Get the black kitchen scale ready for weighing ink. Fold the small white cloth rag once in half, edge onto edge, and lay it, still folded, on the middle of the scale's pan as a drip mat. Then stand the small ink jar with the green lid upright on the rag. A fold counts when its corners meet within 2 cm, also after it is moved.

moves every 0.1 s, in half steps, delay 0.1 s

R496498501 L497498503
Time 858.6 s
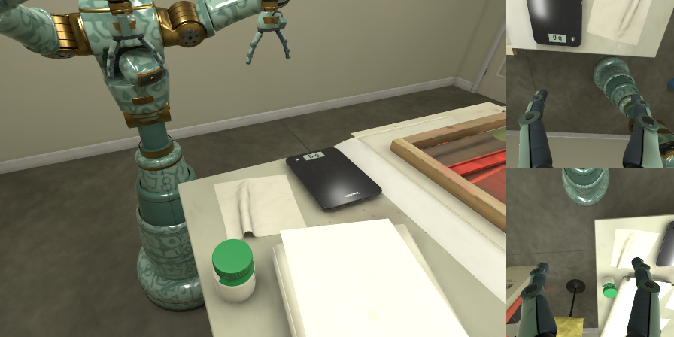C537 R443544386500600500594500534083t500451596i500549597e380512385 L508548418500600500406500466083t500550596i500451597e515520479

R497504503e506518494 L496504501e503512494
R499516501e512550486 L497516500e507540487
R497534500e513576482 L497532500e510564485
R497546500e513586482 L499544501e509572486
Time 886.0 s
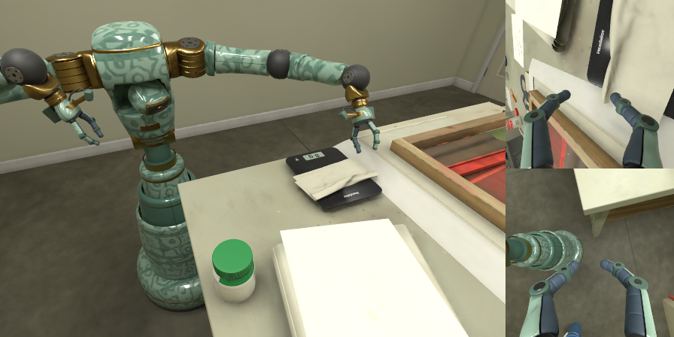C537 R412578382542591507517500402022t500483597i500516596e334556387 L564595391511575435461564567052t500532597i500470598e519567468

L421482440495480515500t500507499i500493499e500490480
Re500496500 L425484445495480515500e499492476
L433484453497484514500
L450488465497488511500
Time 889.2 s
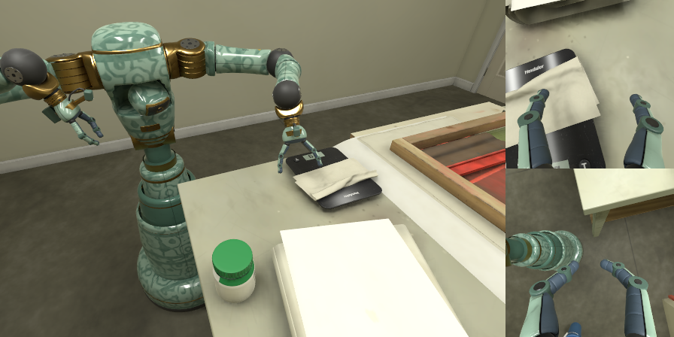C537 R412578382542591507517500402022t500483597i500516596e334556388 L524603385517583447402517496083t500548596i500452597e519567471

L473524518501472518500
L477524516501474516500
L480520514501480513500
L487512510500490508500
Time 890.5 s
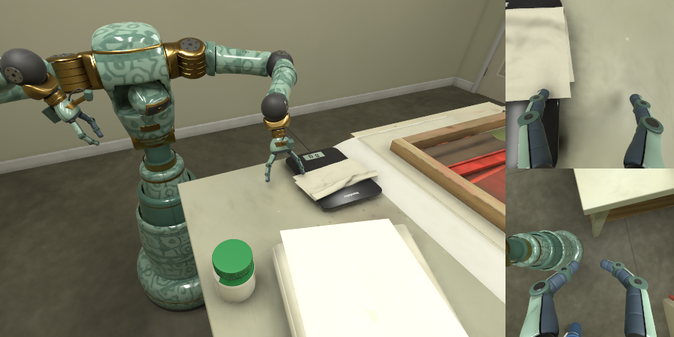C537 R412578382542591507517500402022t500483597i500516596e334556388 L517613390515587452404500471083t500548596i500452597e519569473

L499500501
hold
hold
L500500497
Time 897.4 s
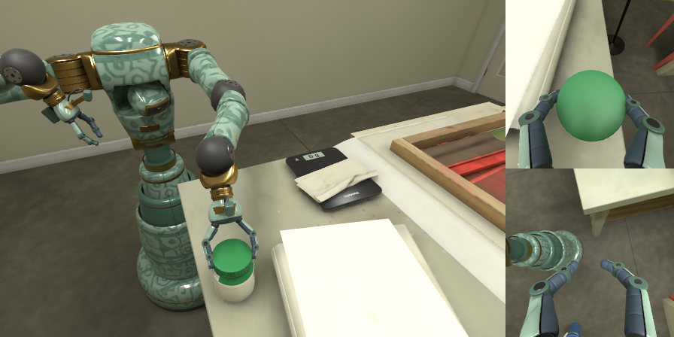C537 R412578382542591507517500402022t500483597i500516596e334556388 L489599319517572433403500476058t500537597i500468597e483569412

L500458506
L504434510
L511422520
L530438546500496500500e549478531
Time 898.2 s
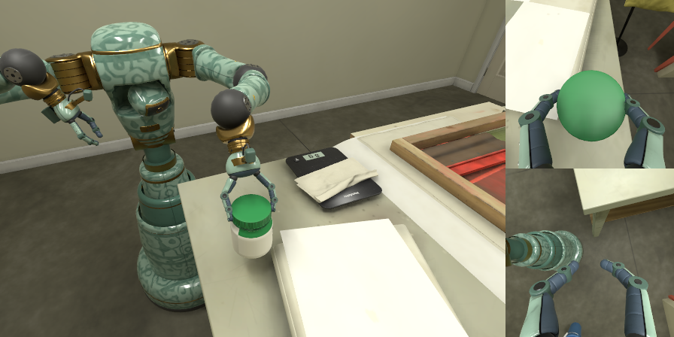C537 R412578382542591507517500402022t500483597i500516596e334556388 L499583332520572433404501473059t500537597i500468597e498563423

L566498586500494500500e555508578
L567496588499494501500e548504579
L566498589500494500500e541502580
L565498588500492500500e532504577
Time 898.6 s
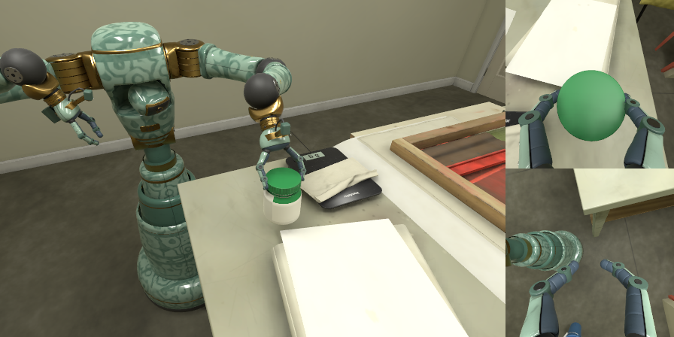C537 R412578382542591507517500402022t500483597i500516596e334556388 L514583351522572434405500468059t500537597i500468597e512564441

L565496585500492500500e525500576
L565496585500494500500e520498578
L566498586500494500500e514498578
L566498586500494500500e510492574
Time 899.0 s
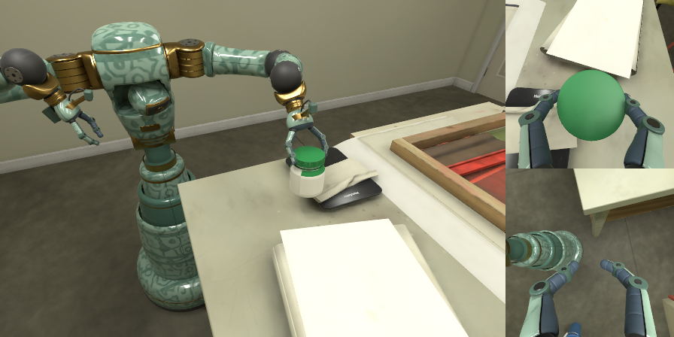C537 R412578382542591507517500402022t500483597i500516596e334556388 L528583369526572435407500463059t500537597i500468597e518565460

L562498585500494500500
L554508573500494500500
L543520559500496500500
L525528534
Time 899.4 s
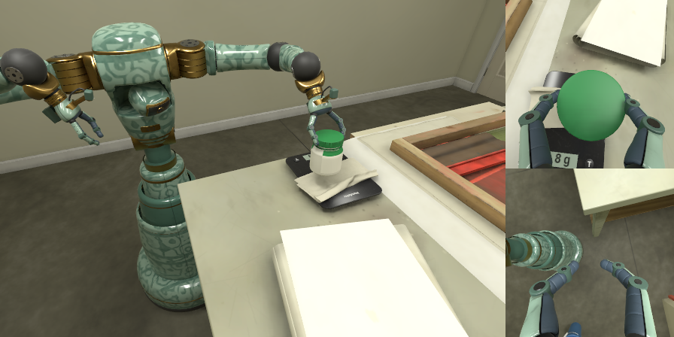C537 R412578382542591507517500402022t500483597i500516596e334556387 L542584387529572437409500459059t500537597i500468597e519563476

L507530513500498500500
L497518503
hold
hold
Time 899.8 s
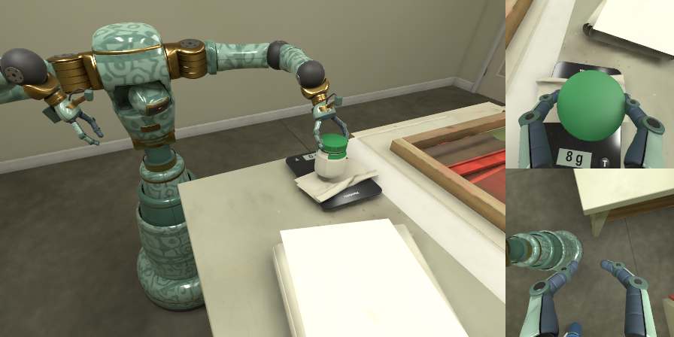C537 R412578382542591507517500402022t500483597i500516596e334556387 L546590391530572437409500458059t500537597i500468597e518564480

hold
L497496500
L497498500
L499502499
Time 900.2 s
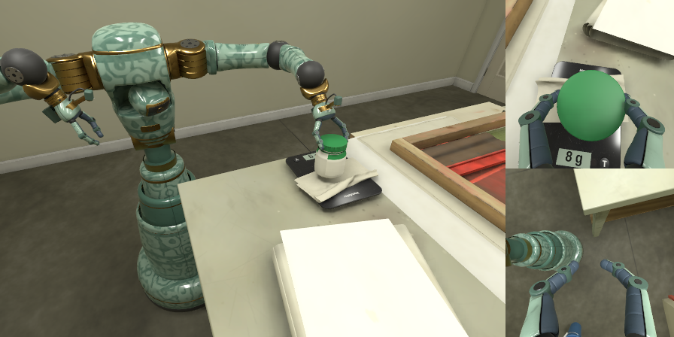C537 R412578382542591507517500402022t500483597i500516596e334556387 L546590391530572437409500458059t500537597i500468597e518564480

L500508497
L499512496
L499512496
L499510496
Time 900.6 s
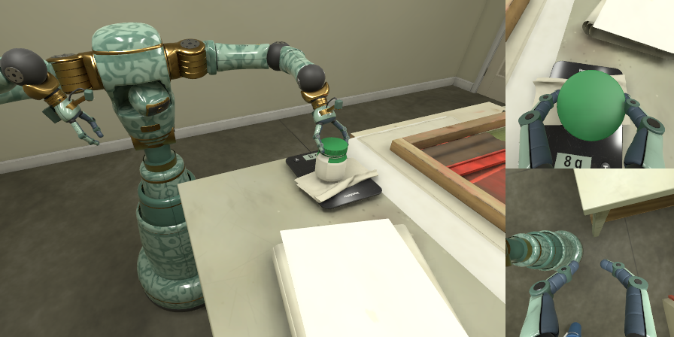C537 R412578382542591507517500402022t500483597i500516596e334556387 L546592391530572437409500458059t500537597i500468597e519564479

L499508496
L499504499
hold
L499500501
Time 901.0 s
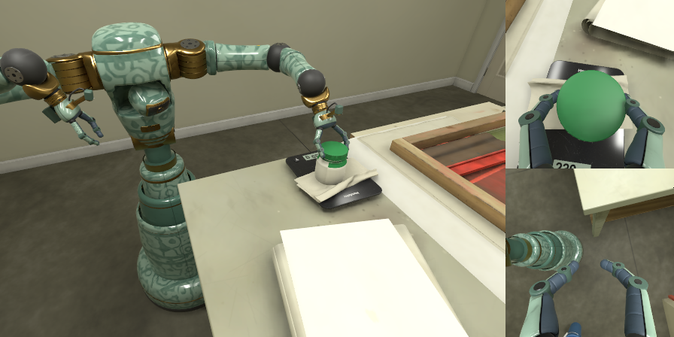C537 R412578382542591507517500402022t500483597i500516596e334556387 L546595389530572437409500457058t500537597i500468597e519565478

hold
Lt500483499i500526495
Lt500494501i500509500
Lt500501500i500499500
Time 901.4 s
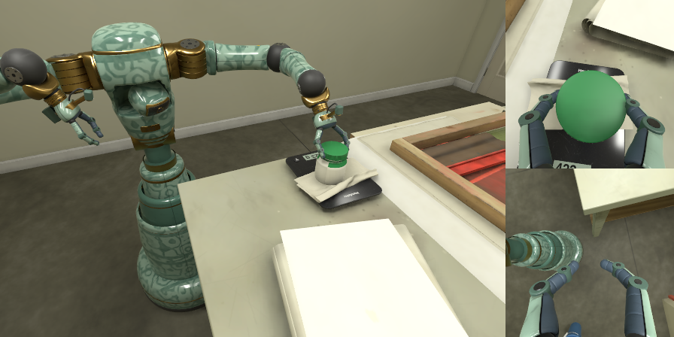C537 R412578382542591507517500402022t500483597i500516596e334556387 L546595389530572437409500457059t500537596i500467597e519565478

Lt500503500i500497500
L497494503t500505500i500496500
L494484511t500513499i500484499
L488474522
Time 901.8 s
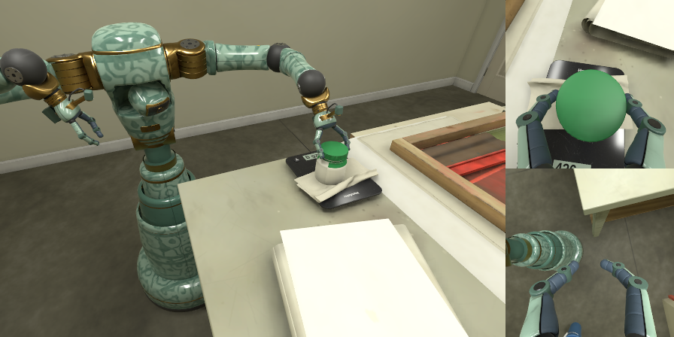C537 R412578382542591507517500402022t500483597i500516596e334556387 L546595389530572437409500457065t500540596i500464597e519565478

L482462534t500507500i500490500
L479450542t500501500
L478448546t500498501
L478450543
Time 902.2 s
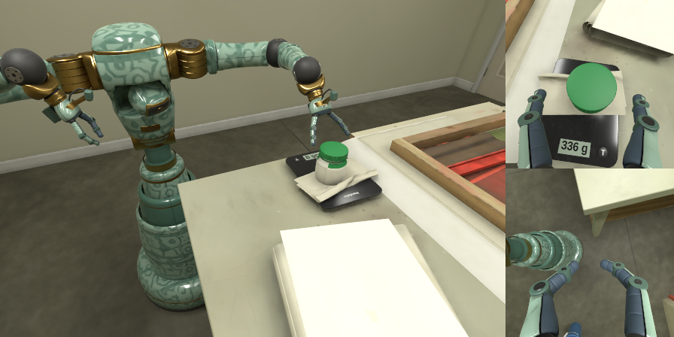C537 R412578382542591507517500402022t500483597i500516596e334556387 L544589394530572437409500458083t500551596i500450596e518563485

L482462534
L488474522
L493486513
hold
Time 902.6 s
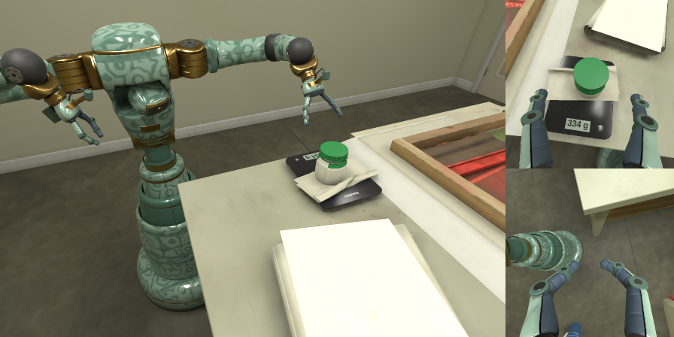C537 R412578382542591507517500402022t500483597i500516596e334556387 L540580402530572437409500457083t500549597i500451597e516561491

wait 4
L497498500
hold
L497496500
hold
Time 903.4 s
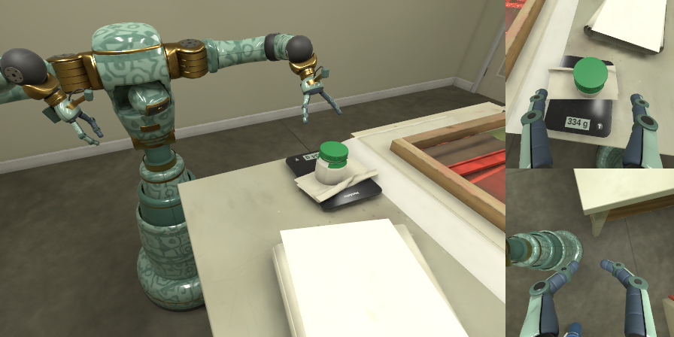C537 R412578382542591507517500402022t500483597i500516596e334556387 L539579403530572437409500458083t500549597i500451597e516561491

hold
hold
hold
hold
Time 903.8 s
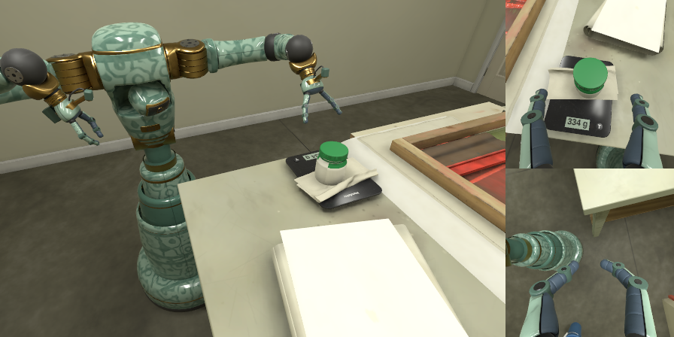C537 R412578382542591507517500402022t500483597i500516596e334556387 L539578403530572437409500457083t500549597i500451597e516561491

hold
hold
hold
hold
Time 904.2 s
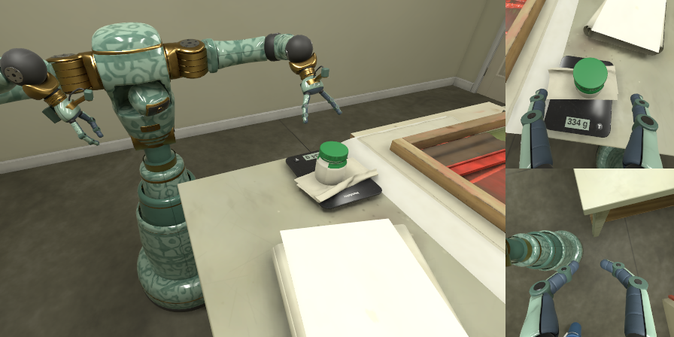C537 R412578382542591507517500402022t500483597i500516596e334556387 L539578403530572437409500458083t500549597i500451597e516561491

done
